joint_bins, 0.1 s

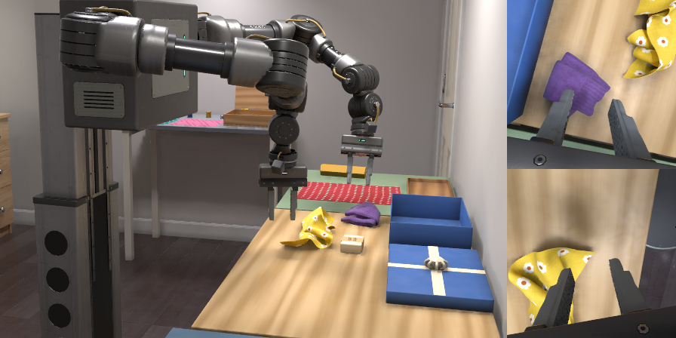R joints 84 -15 -110 91 -72 -6 87, 380 83 82, 1 0 -100, -95 -32 0, 39. L joints 96 54 -125 89 -47 21 -134, 520 381 114, 0 -37 -93, -99 -13 5, 39. Torso joints 782. Base. Camera 757 -1477 523, -27 94 -20, 96 28 1

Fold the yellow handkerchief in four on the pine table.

128 128 128 128 128 128 128 91 126 113 132 143 119 106 170 91 128 128 128 128
